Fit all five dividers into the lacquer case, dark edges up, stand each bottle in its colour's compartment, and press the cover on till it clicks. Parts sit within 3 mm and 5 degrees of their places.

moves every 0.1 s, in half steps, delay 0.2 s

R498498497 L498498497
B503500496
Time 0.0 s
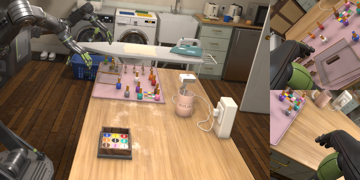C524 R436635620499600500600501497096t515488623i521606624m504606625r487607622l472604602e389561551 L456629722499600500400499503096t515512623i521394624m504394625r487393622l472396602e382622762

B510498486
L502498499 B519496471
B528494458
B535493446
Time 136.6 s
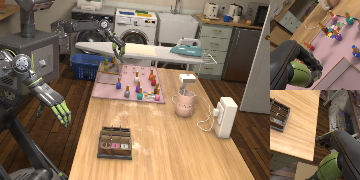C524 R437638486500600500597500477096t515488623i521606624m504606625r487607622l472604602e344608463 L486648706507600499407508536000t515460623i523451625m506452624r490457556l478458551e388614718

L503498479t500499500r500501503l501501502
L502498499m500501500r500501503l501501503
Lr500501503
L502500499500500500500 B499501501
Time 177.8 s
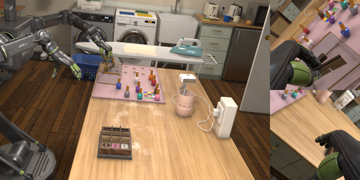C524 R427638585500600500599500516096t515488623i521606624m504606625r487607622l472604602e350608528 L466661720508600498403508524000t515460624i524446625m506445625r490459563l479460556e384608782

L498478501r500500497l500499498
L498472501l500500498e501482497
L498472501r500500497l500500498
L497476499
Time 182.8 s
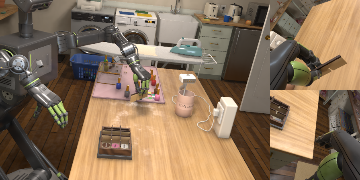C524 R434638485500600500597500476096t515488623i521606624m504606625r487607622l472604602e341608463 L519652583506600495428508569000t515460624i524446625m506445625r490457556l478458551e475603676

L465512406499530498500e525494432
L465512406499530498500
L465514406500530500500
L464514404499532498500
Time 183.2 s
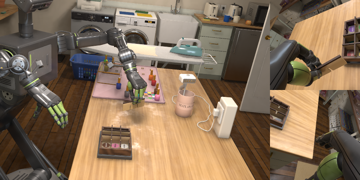C524 R434639485500600500597500476096t515488623i521606624m504606625r487607622l472604602e341608463 L512655562506600494446508584000t515460624i524446625m506445625r490457556l478458551e480603661

L465514406499532498500
L465512406499530498500e508514414
L465514406499530498500e503516412
L467514409499530498500e497518411
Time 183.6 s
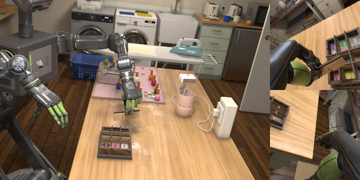C524 R434638484500600500597500476096t515488623i521606624m504606625r487607622l472604602e341608463 L503659538505600493470508595000t515460624i524446625m506445625r490457556l478458551e484607642

L469518415499528498500
L473518429499522498500
L480520454497516499500
L490514478497508499500
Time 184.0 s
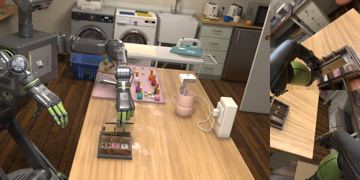C524 R434639484500600500597500476096t515488623i521606624m504606625r487607622l472604602e341608463 L498663521504600493488508599000t515460624i524446625m506445625r490457556l478458551e482612623

L496508493
hold
hold
hold
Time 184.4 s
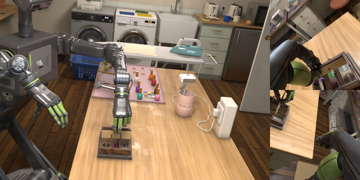C524 R434638485500600500597500476096t515488623i521606624m504606625r487607622l472604602e341608463 L496666517504600491491509599000t515460624i524446625m506445625r490457556l478458551e482614620

L501504502501500497500
L502508503
L500506504502500499500
L499504503
L498508501
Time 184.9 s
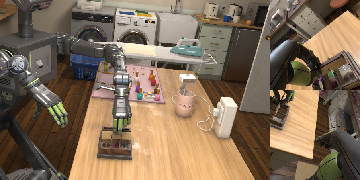C524 R434639484500600500597500476096t515488623i521606624m504606625r487607622l472604602e341608463 L497667518505600492492508599000t515460624i524446625m506445625r490457556l478458551e481615620

L499514503
L499508503
L499502503
hold
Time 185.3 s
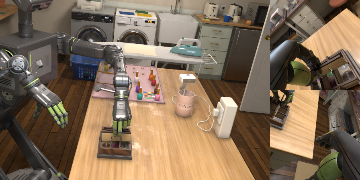C524 R434639484500600500597500476096t515488623i521606624m504606625r487607622l472604602e341608463 L497670518505600493492508599000t515460624i524446625m506445625r490457556l478458551e481616620

hold
hold
L497500502500498500500
L497504502
L497506502
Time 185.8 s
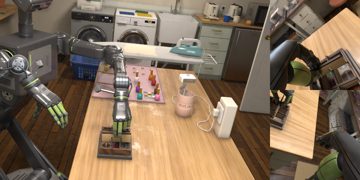C524 R434638485500600500597500476096t515488623i521606624m504606625r487607622l472604602e341608463 L497670518505600493491508599000t515460624i524446625m506445625r490457556l478458551e481616620

L497506502
L495502503t499490496i499505498m500505497
L495500503
L497500502
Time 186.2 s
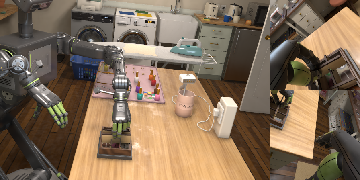C524 R434639485500600500597500476096t515488623i521606624m504606625r487607622l472604602e341608463 L496672517505600493491508599000t515460624i524446625m506445625r490457556l478458551e481617620

L498504504499500503500
L499508503499500506500
L504510502500500507500
L504508502
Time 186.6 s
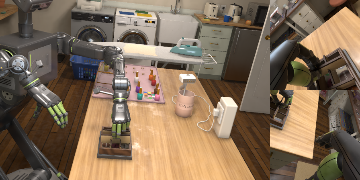C524 R434638485500600500597500476096t515488623i521606624m504606625r487607622l472604602e341608463 L496673518504600493490508599000t514460624i524446625m507445624r490457556l478458551e481618620

L501504502499500503500
hold
hold
hold
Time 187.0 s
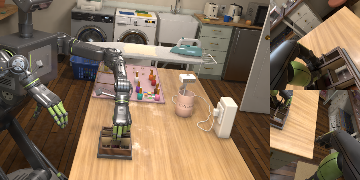C524 R434638485500600500597500476096t515488623i521606624m504606625r487607622l472604602e341608463 L497675517500600493490507599000t514460624i524446625m507445624r490457556l478458551e481620619

hold
hold
L500496504t501489496
hold
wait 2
